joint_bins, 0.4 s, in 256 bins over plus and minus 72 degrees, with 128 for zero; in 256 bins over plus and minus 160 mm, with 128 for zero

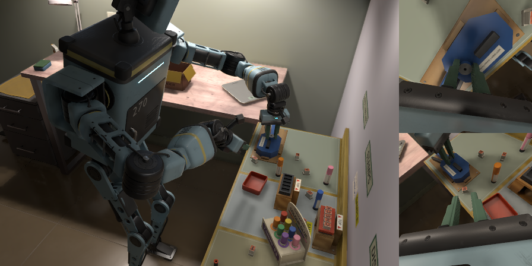R joints 96 30 -97 113 51 -37 -142, 461 50 1003, 35 68 -64, 88 -47 -2, 23. L joints 76 41 -67 87 -111 92 -21, 522 271 911, 1 0 -100, -88 -47 -1, 24. Torso joints 490. Base. Camera 707 -897 1770, -33 73 -59, 91 41 0

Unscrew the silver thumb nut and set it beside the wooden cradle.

128 128 128 128 128 128 128 53 123 126 137 128 123 133 210 32 128 128 128 128
